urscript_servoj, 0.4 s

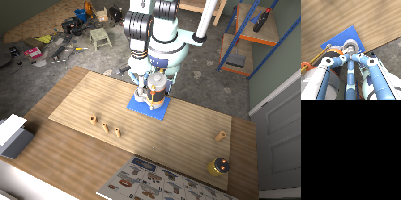R joints -4 11 118 -1 42 154, 390 30 953, 0 0 -100, -86 -51 0, 6, tips 0 -12 146, 10 6 147, -9 5 146. Torso joints 251. Base. Camera 782 206 1438, -54 -17 -82, -36 93 4
servoj([-0.0725, 0.1851, 2.0610, -0.0138, 0.7374, 2.6881])
rq_move(244)
set_thumb([0.000, -0.012, 0.146])
set_index([0.010, 0.006, 0.147])
set_middle([-0.009, 0.005, 0.146])
set_torso([0.251])
set_base([0.000, 0.000, 0.0000])

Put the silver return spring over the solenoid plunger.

servoj([-0.0724, 0.2013, 2.0687, -0.0143, 0.7126, 2.6886])
rq_move(255)
set_thumb([0.000, -0.003, 0.141])
set_index([-0.002, -0.002, 0.139])
set_middle([0.003, -0.002, 0.139])
